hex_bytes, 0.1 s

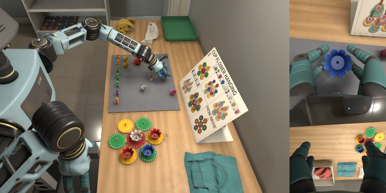R -142 518 182, 0 100 0, -2 0 100, 112, tips 19 -66 131, 19 66 131, -19 66 131, -19 -66 131. L 154 830 894, 64 76 9, 15 -1 -99, 37, tips 19 27 131, 19 -26 131, -19 -27 131, -19 28 131. Base. Camera 881, 2 76 65, 100 -3 0

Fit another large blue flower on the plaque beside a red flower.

8008008008008008000008008008008008008008008008008008008008078027F6800800800A94800800800800800800800800800800800800800800800
